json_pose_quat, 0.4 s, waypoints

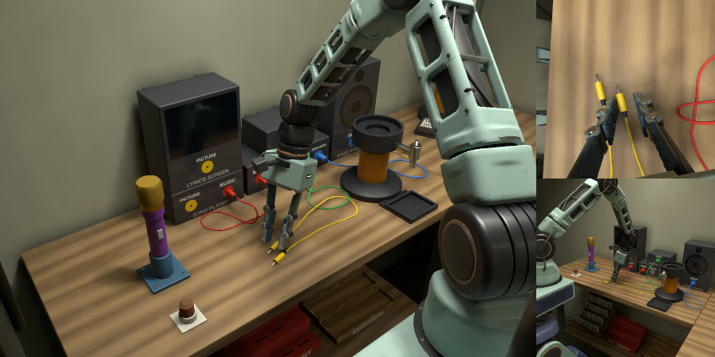R 483 -25 24, -9 29 -95, 95 30 0, 29. Base. Camera -145 456 671, 68 -50 -53, -60 -80 -1
{"arm": {"position": [0.483, -0.025, 0.024], "rotation": [0.127, -0.586, -0.795, -0.092], "gripper": 0.029}, "base": [0.000, 0.000, 0.000]}

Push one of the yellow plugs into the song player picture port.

{"arm": {"position": [0.479, -0.026, 0.022], "rotation": [0.125, -0.586, -0.795, -0.092]}}
